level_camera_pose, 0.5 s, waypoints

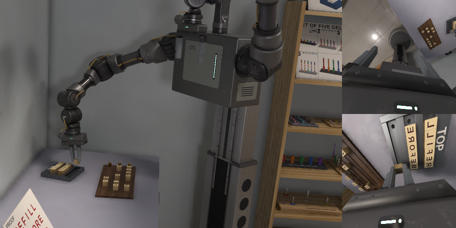R -381 744 1982, 15 99 -4, -96 16 24, 21. L 81 184 1609, 0 100 0, -64 0 77, 110. Camera 1562, 2 24 97, 100 -8 0
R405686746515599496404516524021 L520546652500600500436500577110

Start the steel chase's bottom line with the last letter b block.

R405690746515599496404515524000
